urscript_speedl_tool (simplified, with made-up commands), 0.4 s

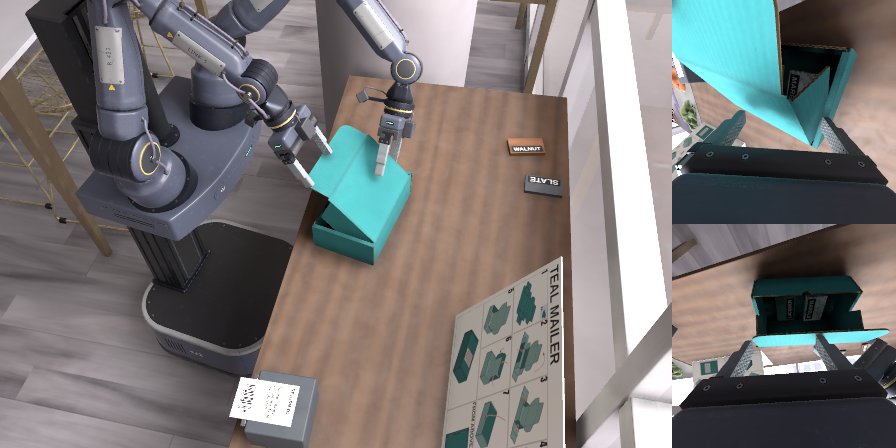R -84 906 867, 46 87 -18, 37 0 93, 90. L 69 993 940, -22 81 -54, 30 58 75, 109. Base. Camera 1112, -4 79 61, 100 5 0

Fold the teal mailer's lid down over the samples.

right: speedl(in_tool([0.007, -0.003, 0.011, 0.00, 0.00, 0.00]), a=5)
right: rq_move(47)
left: speedl(in_tool([0.000, 0.000, 0.000, 0.00, 0.00, 0.00]), a=5)
left: rq_move(1)
set_base([0.000, 0.000, 0.000])
